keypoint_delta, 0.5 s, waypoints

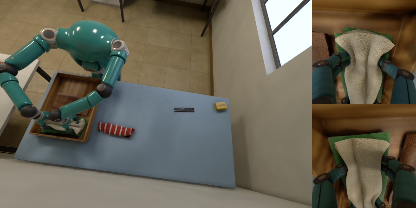R -641 1070 265, 0 100 0, 11 0 99, 67, tips 0 -42 146, 12 41 147, -12 42 147. L -489 1069 244, 0 100 0, -13 0 -99, 64, tips 0 40 145, 12 -41 146, -12 -41 146. Base. Camera 1117, 9 92 38, 99 -10 0

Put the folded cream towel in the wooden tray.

R500500500502500518498500481t500512499i500490499m500490499 L501501499499499506498499497t500501500i500501500m500501500 B500501500
